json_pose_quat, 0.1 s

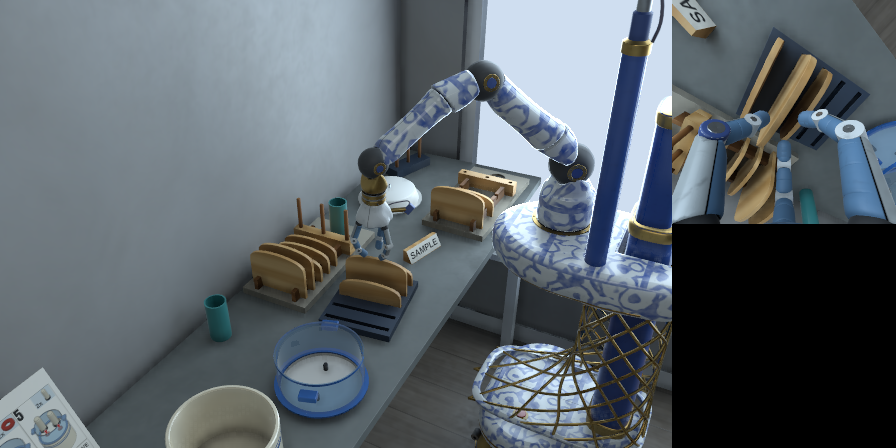R 440 361 148, 0 1 -100, -13 99 1, 38, tips 0 -27 147, 23 14 147, -23 13 146. Base. Camera -246 1604 1133, 46 -71 -54, -86 -51 -5
{"arm": {"position": [0.440, 0.361, 0.148], "rotation": [0.001, -0.067, 0.998, 0.004], "gripper": 0.038, "thumb": [0.000, -0.027, 0.147], "index": [0.023, 0.014, 0.147], "middle": [-0.023, 0.013, 0.146]}, "base": [0.000, 0.000, 0.000]}

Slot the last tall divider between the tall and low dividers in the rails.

{"arm": {"position": [0.441, 0.361, 0.134], "rotation": [-0.001, -0.067, 0.998, 0.002], "gripper": 0.030, "thumb": [0.000, -0.022, 0.147], "index": [0.019, 0.011, 0.147], "middle": [-0.018, 0.011, 0.146]}}
